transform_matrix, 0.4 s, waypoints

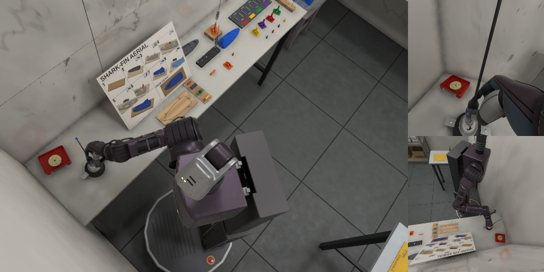R 392 -293 128, 46 19 -87, 39 -92 0, 8, tips 12 26 104, 13 55 105, 6 38 53, -9 36 47, -18 36 43. Base. Camera 206 175 1389, -20 -34 -92, -96 25 12
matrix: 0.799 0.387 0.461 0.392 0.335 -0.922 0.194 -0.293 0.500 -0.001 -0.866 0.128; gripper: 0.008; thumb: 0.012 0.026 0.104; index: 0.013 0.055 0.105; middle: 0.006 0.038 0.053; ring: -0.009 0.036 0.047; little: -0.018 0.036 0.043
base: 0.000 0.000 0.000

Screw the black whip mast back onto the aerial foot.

matrix: 0.798 0.398 0.452 0.391 0.345 -0.917 0.199 -0.295 0.494 -0.003 -0.870 0.125; gripper: 0.009; thumb: 0.012 0.024 0.104; index: 0.013 0.057 0.105; ring: -0.008 0.034 0.048
